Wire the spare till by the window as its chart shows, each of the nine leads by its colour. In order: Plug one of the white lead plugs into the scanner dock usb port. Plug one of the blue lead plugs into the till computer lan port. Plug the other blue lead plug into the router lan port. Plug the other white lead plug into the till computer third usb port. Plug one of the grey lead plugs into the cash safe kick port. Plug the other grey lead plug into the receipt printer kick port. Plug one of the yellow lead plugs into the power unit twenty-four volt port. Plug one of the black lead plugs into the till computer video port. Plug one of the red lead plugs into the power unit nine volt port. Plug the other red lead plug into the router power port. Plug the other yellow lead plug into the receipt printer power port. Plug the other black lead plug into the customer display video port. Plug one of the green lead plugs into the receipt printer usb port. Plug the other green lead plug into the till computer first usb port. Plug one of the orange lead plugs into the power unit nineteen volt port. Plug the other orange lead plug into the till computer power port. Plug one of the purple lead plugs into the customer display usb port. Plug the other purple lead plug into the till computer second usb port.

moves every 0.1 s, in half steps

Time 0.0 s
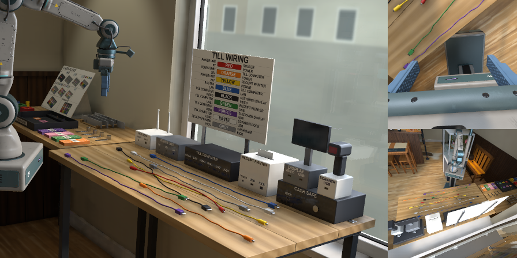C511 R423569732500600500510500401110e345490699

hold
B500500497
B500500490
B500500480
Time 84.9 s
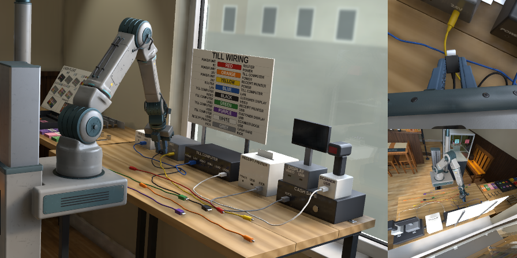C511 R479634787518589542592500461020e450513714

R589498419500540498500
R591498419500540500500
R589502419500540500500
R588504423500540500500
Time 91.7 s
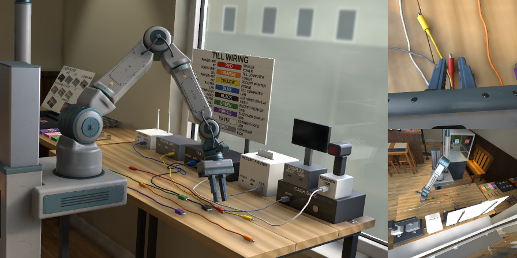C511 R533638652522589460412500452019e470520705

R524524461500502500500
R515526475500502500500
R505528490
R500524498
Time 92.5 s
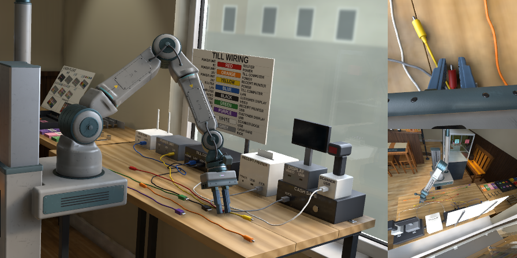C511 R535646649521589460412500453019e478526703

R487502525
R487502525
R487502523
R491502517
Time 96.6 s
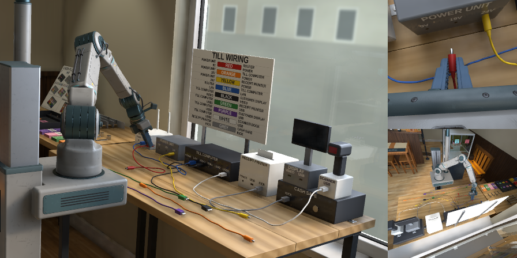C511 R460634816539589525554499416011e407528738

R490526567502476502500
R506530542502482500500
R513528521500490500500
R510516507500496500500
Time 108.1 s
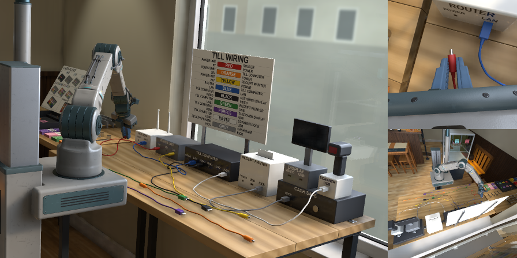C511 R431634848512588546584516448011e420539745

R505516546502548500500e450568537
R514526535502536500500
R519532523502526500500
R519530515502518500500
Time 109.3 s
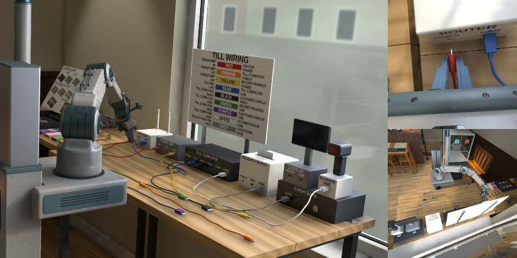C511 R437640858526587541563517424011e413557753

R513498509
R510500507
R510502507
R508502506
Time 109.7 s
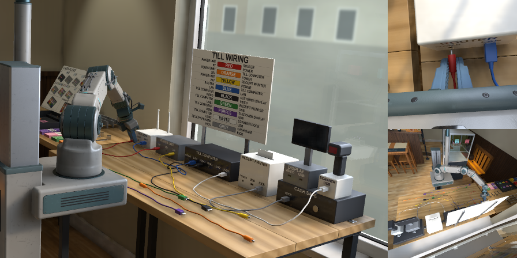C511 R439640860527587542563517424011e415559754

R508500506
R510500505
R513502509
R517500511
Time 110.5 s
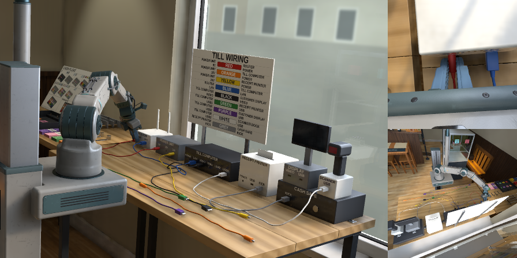C511 R441640862525588540562517424011e418564755

hold
R510500503
R506500500
R502500496
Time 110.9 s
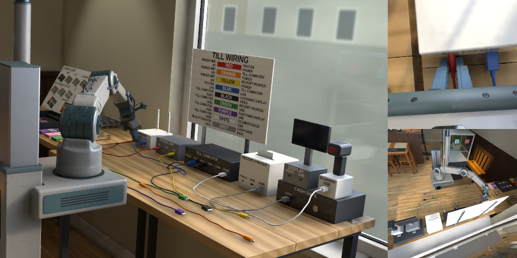C511 R441640862526587541562517424011e418563755

R500500494
R500500492
R500500492
hold
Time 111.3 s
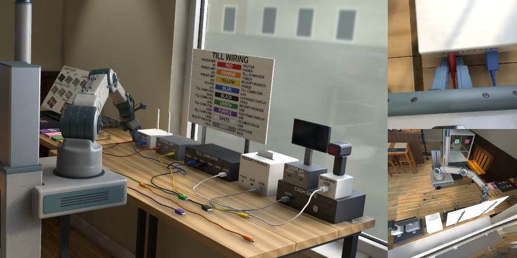C511 R441640862527587542563518424011e417562754

R498500494498500500500
hold
hold
R498500494498502500513
hold
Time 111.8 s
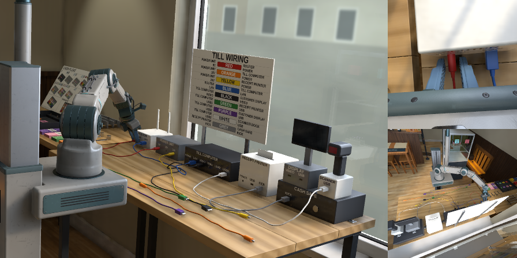C511 R441641862527587542562517424024e416562754

hold
R500498498
R502496498
R500482494
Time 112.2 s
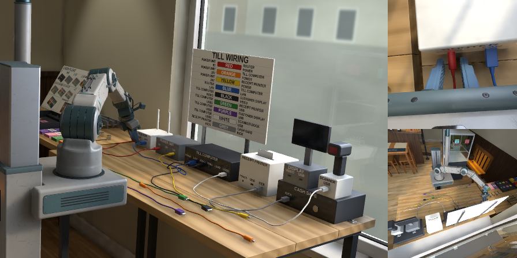C511 R440640861527587541562517424024e416561754

R499470484500502500500
R515466447500508500500
R537470410498514498503
R554480391498518498500
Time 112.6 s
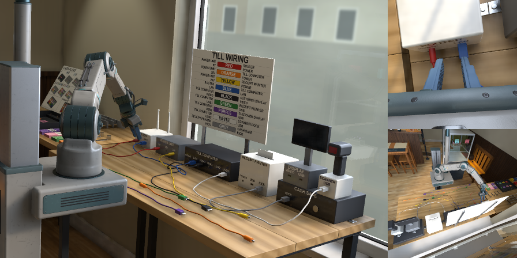C511 R445633848530587539557516419027e414546749

R558490388496520500500
R558496388496520500500
R560494388496520498500
R560494388496520498500
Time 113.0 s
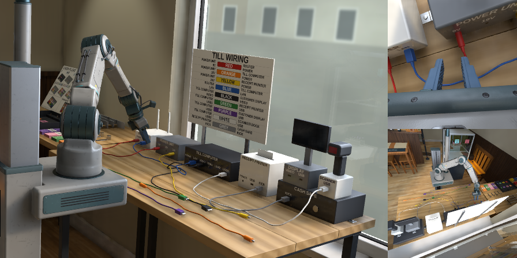C511 R458632824536587533544515412027e412530740

R558494388496520498500
R558494388496520498500
R558494388496520500500
R560496388496522500500
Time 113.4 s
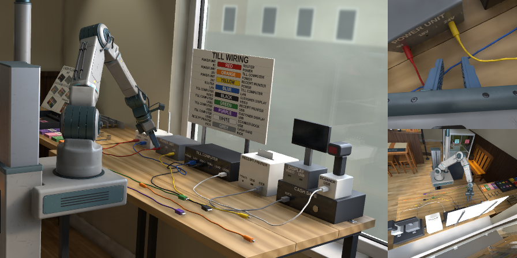C511 R471631799541588525531513406027e413521732

R560498388496522498500
R558498388496522498500
R558500388496522500500
R558500388498522500500
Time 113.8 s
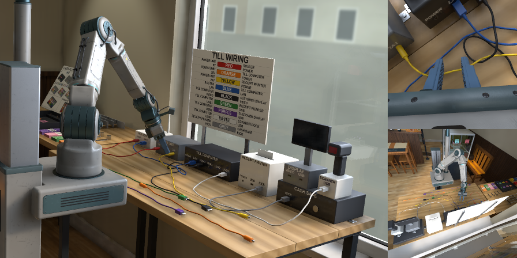C511 R484631775544588516515510402027e415515726

R558500388498522500500
R556500387496522500500
R558500388496522500500
R558500388496522500500
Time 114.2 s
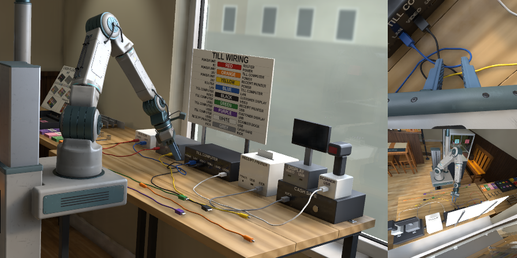C511 R496631751546588507499509400027e421511721

R556500389496522500500
R556500387496520500500
R556500387496520500500
R556500389496522500500
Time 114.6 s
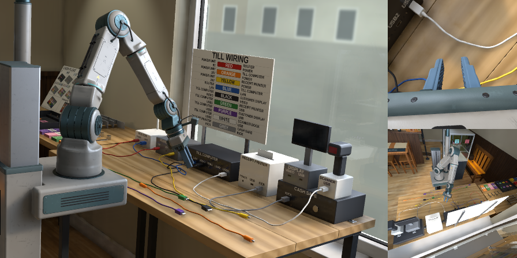C511 R508631726546589498483506402027e430508717

R556502391496522500500
R556502389496522500500
R556500387498522500500
R556500387498522502500
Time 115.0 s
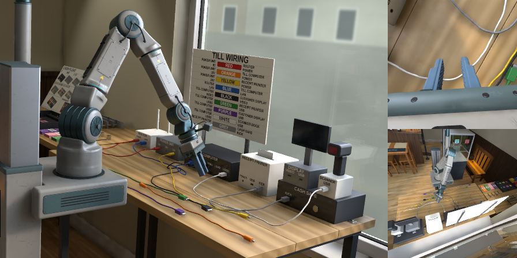C511 R521632702544589488467504406027e443508711

R556500389498522502500
R556500389496522500500
R554502389496520500500
R554502391498518502500
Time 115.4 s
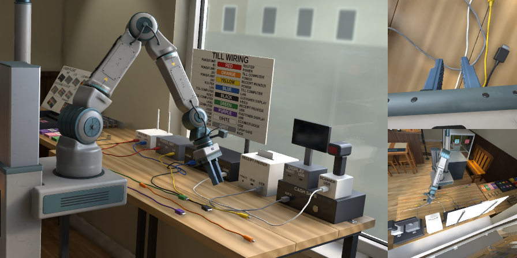C511 R533632678541589480453502412027e457509702

R554502389498518502500
R554500389498516500500
R554500395498512500500
R545504409500510500500
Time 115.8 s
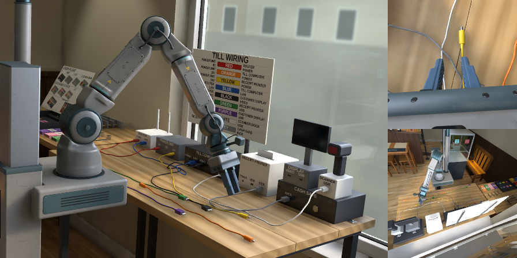C511 R545632655538589474443500418027e470511688

R534508428500508500500
R522516457
R511522481500502500500
R504516494
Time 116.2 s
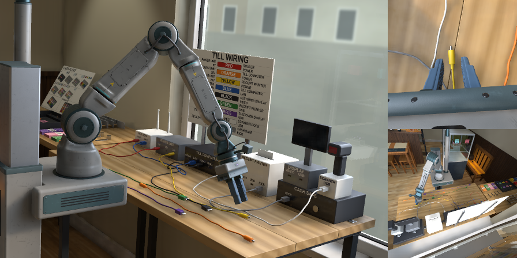C511 R549636646537589473441500420027e477514681

hold
hold
hold
R506512498500500500494
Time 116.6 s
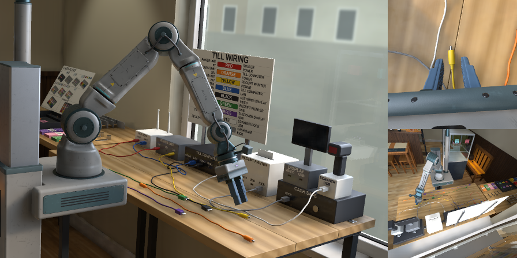C511 R549636646537589473441500419027e477515681

R510524495
R510532493
R510534493500502500500
R506530496
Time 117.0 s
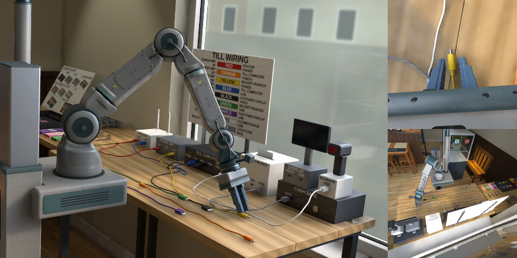C511 R551643645536589473440500420021e482519681

R502524500
R500514500
R498510500
hold
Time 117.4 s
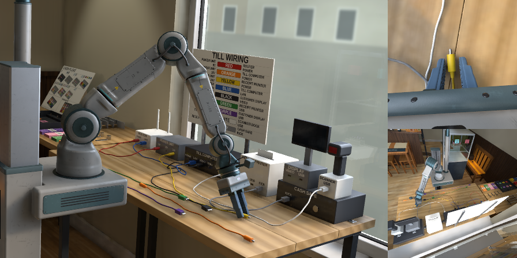C511 R551646645536589473440500420021e485522682

hold
R500502502500500500478
hold
hold
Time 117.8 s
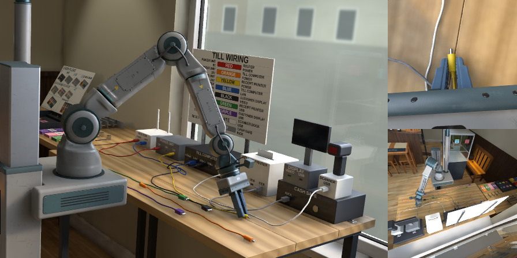C511 R551646645536589473440500420011e485522682

hold
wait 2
R500482508500494500500
R501460518500488500500
R500434532500478500500
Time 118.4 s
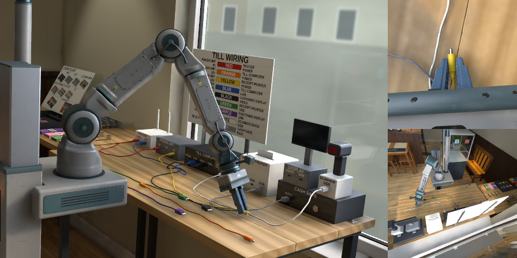C511 R551642647538589474443500417011e482519681

R499424552500468500500
R494448574500458500500
R491484595500450500500
R492504603500448500500
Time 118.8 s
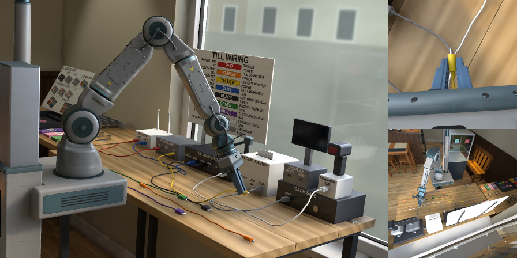C511 R550632662544589486471500404011e472510678

R490504605502446500500
R488504605502446500500
R488504605502446500500
R488504605502446500500
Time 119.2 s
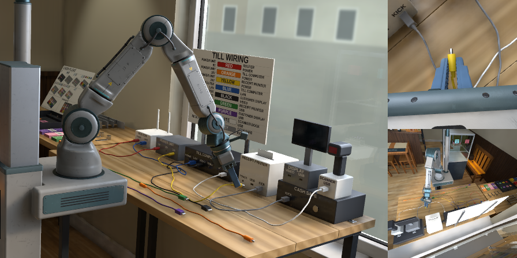C511 R547633685546589505511500401011e472509675

R488504603502446498500
R488506603502446498500
R490510603502448500500
R499518584502456500500
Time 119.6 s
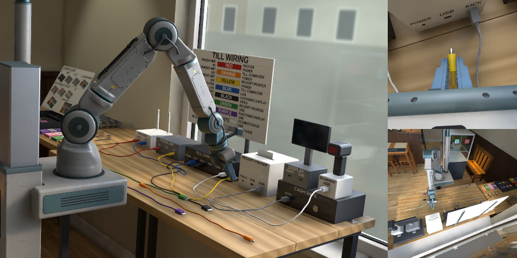C511 R545634707541588523549500413011e476511670

R508528562502468500500
R514532539502482500500
R515530521500490500500
R511516509
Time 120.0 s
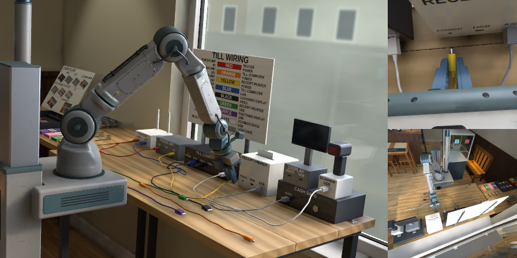C511 R547640717536588529563500423011e484518668

R504504502
hold
hold
R508500506502500498500
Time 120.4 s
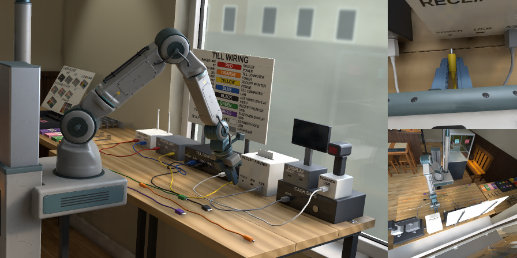C511 R548641717536588530563500423011e485519668

R515498513
R517500513502500498500
R513500509
R508500508
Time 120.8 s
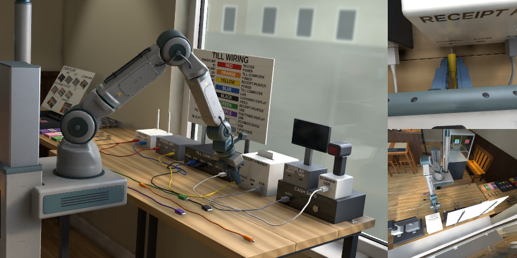C511 R551641719537587531564500423011e486521669

R508500508
R508502506
R506502506
R508502508
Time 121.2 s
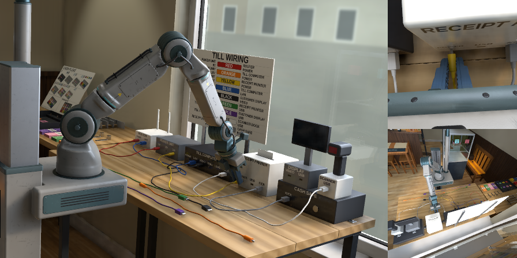C511 R552641721537587531564500423011e487522669

R513502509
R517500513e510512495
R521500517
R521500515
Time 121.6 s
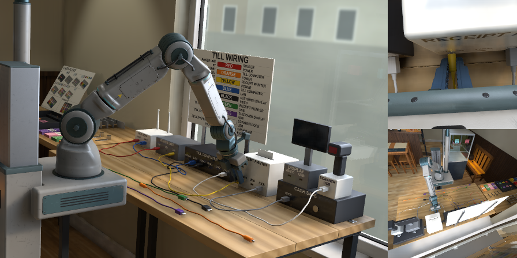C511 R554641722537588530564500423011e488523669

hold
hold
R508500506
R504500502
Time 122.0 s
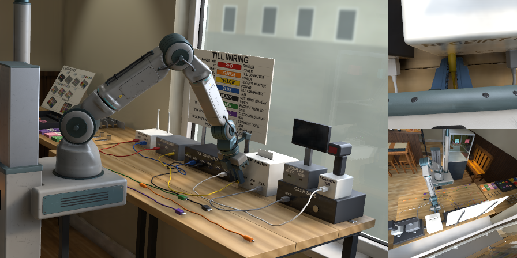C511 R554641722536588530563500423011e488523668

R500500498
R496500496
R496498496
hold
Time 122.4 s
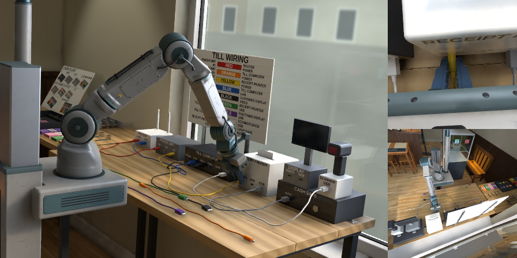C511 R554641722538587531564500423011e488523669

hold
R496498496500500500513
hold
hold
hold
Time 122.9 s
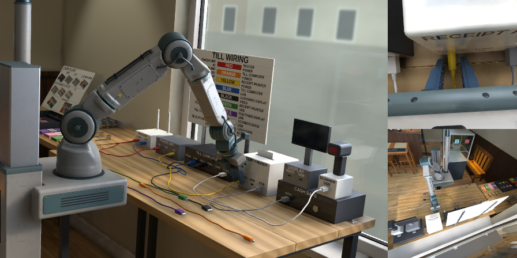C511 R553641721538587531563500423024e487522669

R498492498
R494476494
R485466479500512500500
R473468453498532502500
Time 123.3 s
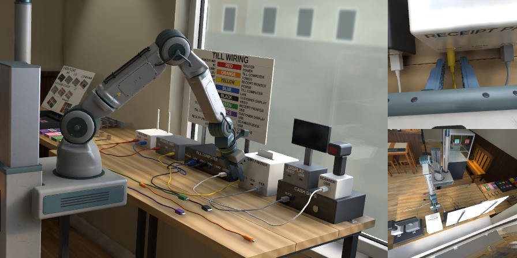C511 R552637719539587530561500420024e484519668

R466474440498546502510
R468482436498552500500
R472488435498554500500
R472492435498554502500
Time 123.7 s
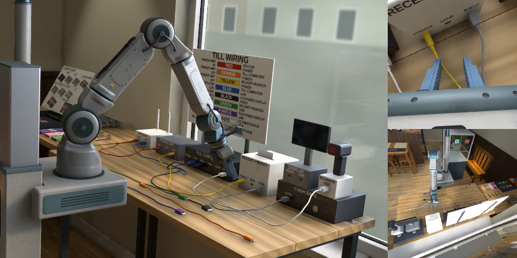C511 R545632706546588513528500404034e470510683

R470494436500554502500
R470498436498552500500
R470500440498552500500
R470502440498554500500
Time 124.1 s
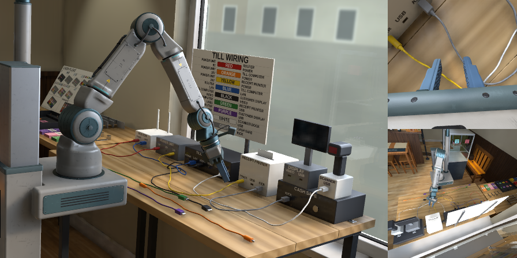C511 R538632693547588495489500401034e461508695

R470500438498554500500
R468500440498552502500
R469502442500552502500
R468502440500552500500
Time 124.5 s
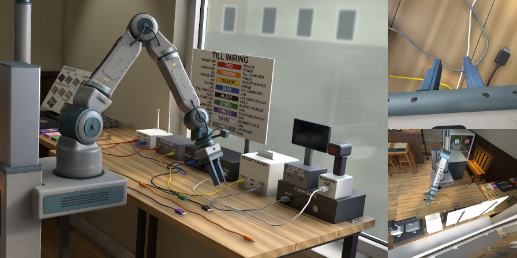C511 R532632680540589478451500413034e457510703

R468502440498552500500e497512524
R466504440500552500500e503512518
R467508442500548500500e507512514
R469512448500540502500e513514509
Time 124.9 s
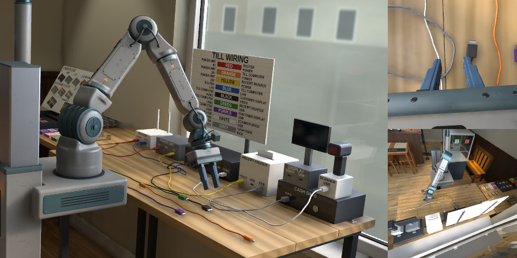C511 R525633667529589465422501437034e457512707

R473516455500530502500e518512505
R480516465500520500500
R485512477500512500500
R493506488
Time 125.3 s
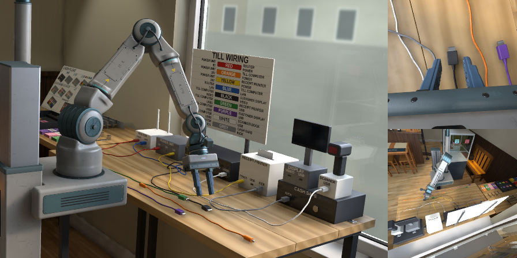C511 R520636659522589460413500452034e460514708

hold
hold
hold
R504512498500498500495
